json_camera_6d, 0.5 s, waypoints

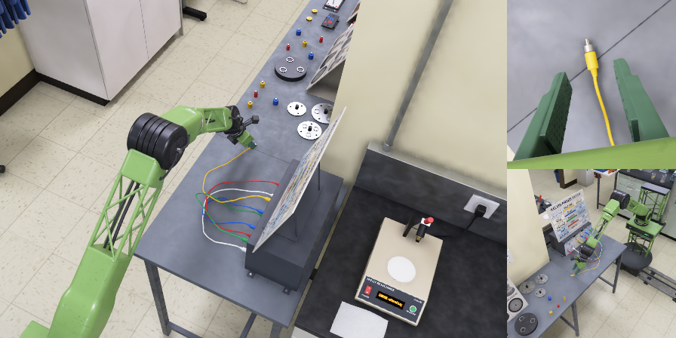R -17 -103 1933, 34 30 89, 63 63 -45, 43. Base. Camera 1509, 5 -61 -79
{"arm": {"position": [-0.017, -0.103, 1.933], "rotation": [0.699, -0.715, -0.026, 0.631, 0.633, -0.448], "gripper": 0.043}, "base": [0.000, 0.000, 0.000]}

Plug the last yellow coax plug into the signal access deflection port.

{"arm": {"position": [-0.002, -0.087, 1.975], "rotation": [0.690, -0.723, -0.032, 0.637, 0.627, -0.449], "gripper": 0.022}, "base": [0.000, 0.000, 0.000]}
